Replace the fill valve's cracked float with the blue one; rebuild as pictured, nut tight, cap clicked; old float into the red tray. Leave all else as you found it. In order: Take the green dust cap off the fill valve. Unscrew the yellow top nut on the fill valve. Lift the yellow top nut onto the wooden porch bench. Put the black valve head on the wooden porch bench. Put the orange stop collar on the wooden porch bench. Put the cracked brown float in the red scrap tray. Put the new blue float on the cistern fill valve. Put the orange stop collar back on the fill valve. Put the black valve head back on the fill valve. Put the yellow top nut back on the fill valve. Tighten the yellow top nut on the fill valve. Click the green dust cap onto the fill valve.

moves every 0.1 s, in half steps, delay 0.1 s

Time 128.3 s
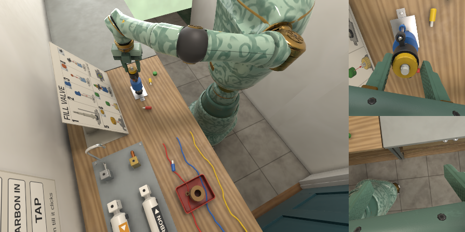C562 R487612498462590481449497586110e544605556 L451642385500600500600500509045e511574345

L500500500
hold
hold
L503498501500502500460
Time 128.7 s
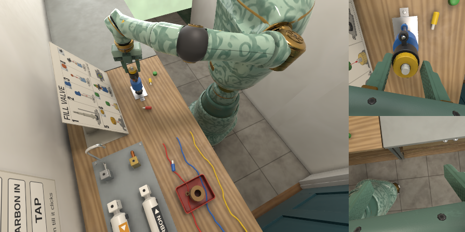C562 R487612498462590481449497586110e544605556 L451642385500600500599500515045e511573345

L502498499500502500460
L505498504502500499466
hold
L504498502500508500500
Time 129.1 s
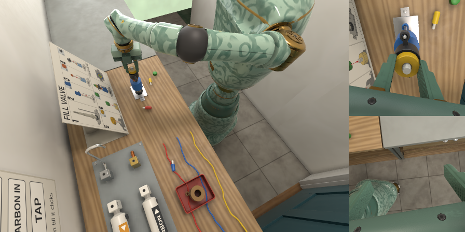C562 R487612498462590481449497586110e544605556 L451642384499600500599501514033e511573345

L505498504500544500500
L505498504500584500500e498512494
L504498502500604500500
L504498502500608500500
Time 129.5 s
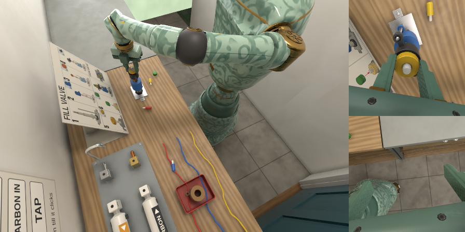C562 R487612498462590481449497586110e544605556 L451642384500600500597500475033e511575345

L504498502500608500500
L504498502500608500500
L504498502500608500500
L502498503500608500500
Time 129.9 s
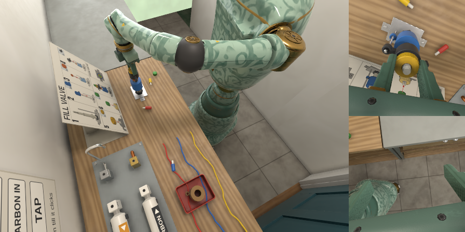C562 R487612498462590481449497586110e544605556 L451642385500600500551500414033e510580343

L502496503500608500500
L502496503500610500500
L502496503500610500500
L502496503501608502500
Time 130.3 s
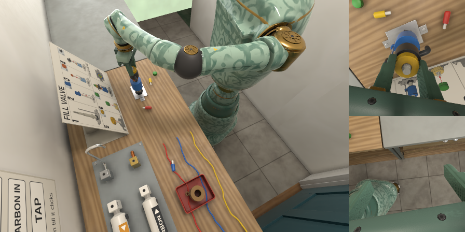C562 R487612498462590481449497586110e544605556 L451642385500600500475500403033e510586342

L502496503501608502500
L502496503501608502500
L502496503501608502500
L502496503501608502500
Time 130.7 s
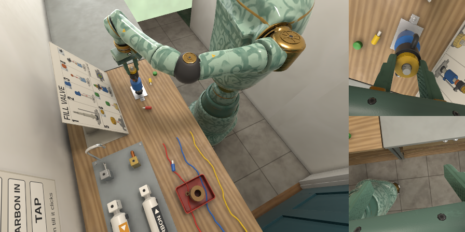C562 R487612498462590481449497586110e544605556 L451642385501600500414500449033e510591342

L502496503499608503500
L502496503499608503500
L502496503499608503500
L502496503499610503500
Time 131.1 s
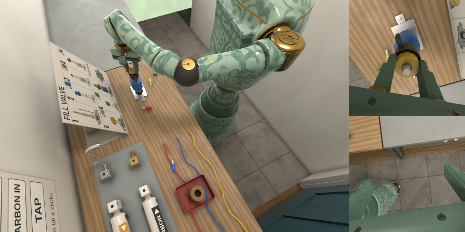C562 R487612498462590481449497586110e544605556 L451642385501600500403501524033e510596343

L502496503499610503500
L502496503499608503500
L501496502501608502500
L503496501501608502500
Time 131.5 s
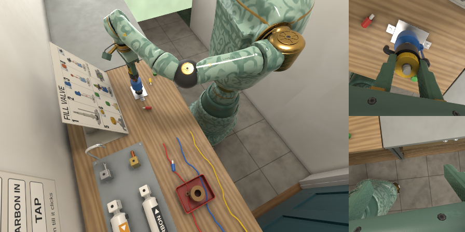C562 R487612498462590481449497586110e544605556 L451642385501600499448501586033e510600345

L503496501501608502500
L503494501501608502500
L503494501501608502500
L503494501501608502500
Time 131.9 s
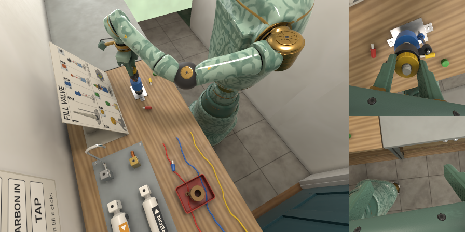C562 R487612498462590481449497586110e544605556 L451642385501600499524501597033e510605347

L503494501501608502500
L502494499501606502500
L502494499501606502500
L502494499501600502500
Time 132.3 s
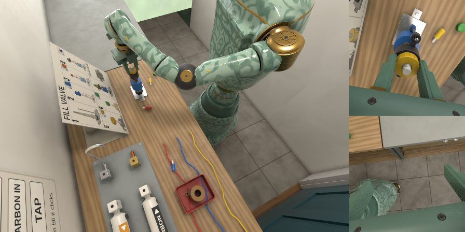C562 R487612498462590481449497586110e544605556 L451643385500600499586500551033e510609349

L502494499501564502500
L502494499501524502500
hold
hold
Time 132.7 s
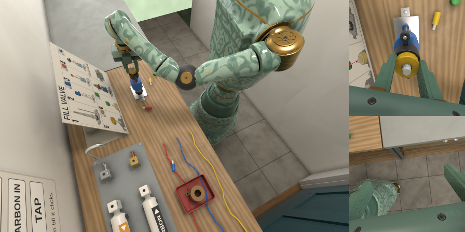C562 R487612498462590481449497586110e544605556 L451643385500600500599500515033e510611351

L502494499501498502512
hold
L502494499500500500500
hold
L500500500500492500500
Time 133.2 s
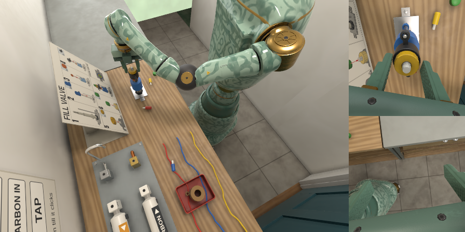C562 R487612498462590481449497586110e544605556 L452642385500600500599500516045e510611350

L500500500500454500500
L500500500500414500500
L503500501502394499500
L503498501503390501500
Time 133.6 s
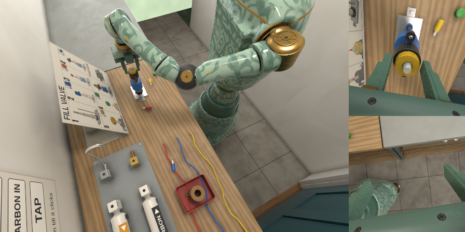C562 R487612498462590481449497586110e544605556 L451642385500600499589500546045e510609349

L502498499502390499500
L500498500502390499500
L501500502502390499500
L501500502500390500500
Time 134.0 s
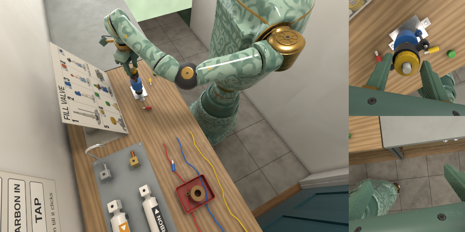C562 R487612498462590481449497586110e544605556 L451642385500600500528500596045e510604346

L502498499500390500500
L502498499502390499500
L502498499502390499500
L501498502502390499500
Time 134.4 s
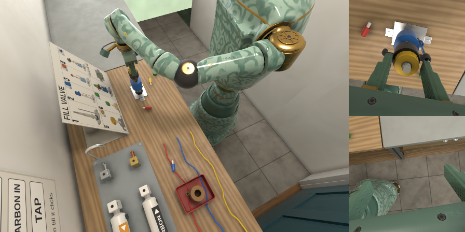C562 R487612498462590481449497586110e544605556 L451642385500600500450500586045e510599344

L501498502502390499500
L501498502500390500500
L502500499500390500500
L502498499502390499500
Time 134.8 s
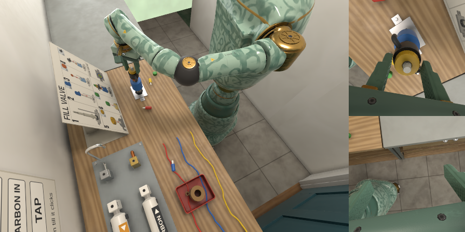C562 R487612498462590481449497586110e544605556 L451642385500600500403500523045e510594342

L502498499502390499500
L500498500502390499500
L501500502502390499500
L503500501502390499500
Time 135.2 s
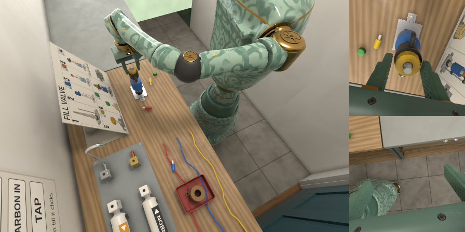C562 R487612498462590481449497586110e544605556 L451642385500600500416500445045e510589342

L503498501502390499500
L502498499502390499500
L501498502501390497500
L501500502499390498500
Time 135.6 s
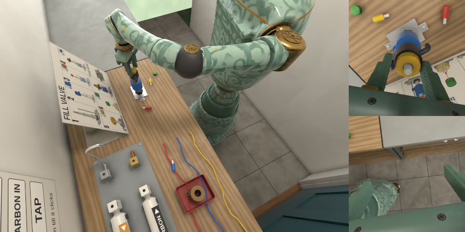C562 R487612498462590481449497586110e544605556 L451642385500600500482500402045e510585342

L500500500500390500500
L502498499500390500500
L502498499502390499500
L503498501502398499500
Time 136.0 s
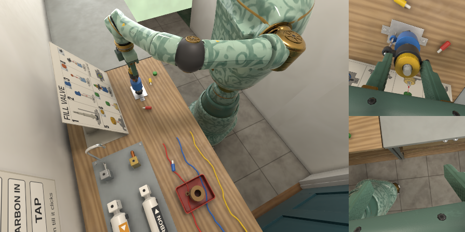C562 R487612498462590481449497586110e544605556 L451642385500600500559500419045e510579343

L500498500500434500500
hold
hold
hold
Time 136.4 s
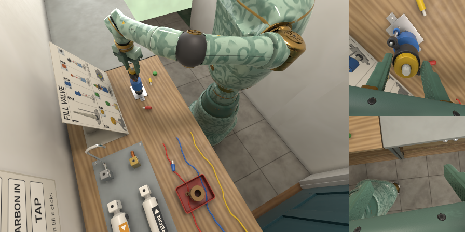C562 R487612498462590481449497586110e544605556 L451642385500600500590500457045e511576344

L502500499500500500460
L503500501500500500460
L503500501500500500490
L503500501500500500490
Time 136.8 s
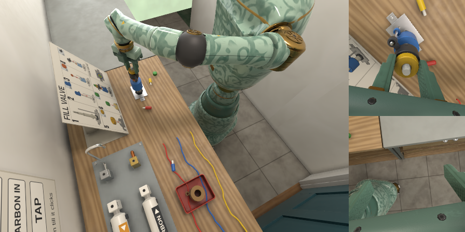C562 R487612498462590481449497586110e544605556 L451642385500600500590500457034e511576344

L503500501500526500490
L503500501500568500500
L503500501500600500500
L500500500501610502500
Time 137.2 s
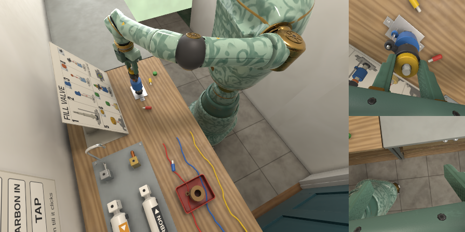C562 R487612498462590481449497586110e544605556 L451642385500600500572500431034e511578343

L500498500501610502500
L501498502501610502500
L499498503501612502500
L499498503501612502500
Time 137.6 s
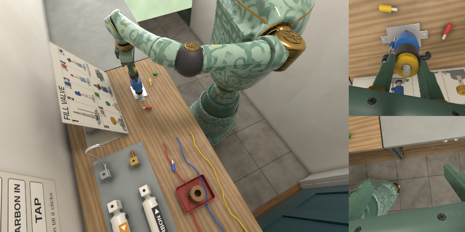C562 R487612498462590481449497586110e544605556 L452642385501600500500500400034e510584342

L499498503501612502500
L499498503501612502500
L499498506501612502500
L499498506501610502500
